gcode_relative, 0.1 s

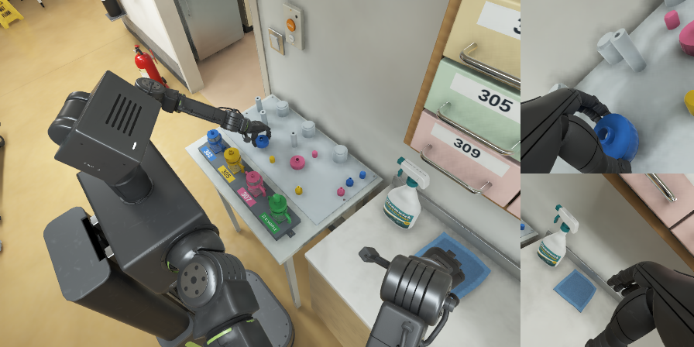R 377 -426 389, 0 0 -100, 100 0 0, 81, tips 13 -10 103, 18 89 104, 3 90 105, -11 90 102, -24 88 86. L 517 331 28, 0 0 -100, -100 0 0, 51, tips 13 -7 105, 20 -71 105, 5 -70 105, -8 -34 51, -18 -33 46. Base. Camera 101 -452 1009, 26 54 -80, 79 -60 -15

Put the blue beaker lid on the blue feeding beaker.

T2 G91 G1 X-14.4 Y10.7 Z15.6 A0.0 B0.0 C3.6 S36.2
T2 M100 (little) -0.2 0.0 -1.1
